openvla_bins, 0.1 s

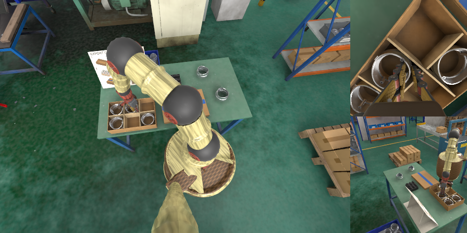R -307 -52 1052, 0 40 92, 79 57 -24, 15. Base. Camera 1020, 1 -39 -92

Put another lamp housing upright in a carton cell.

128 129 128 128 128 128 1 128 128 128
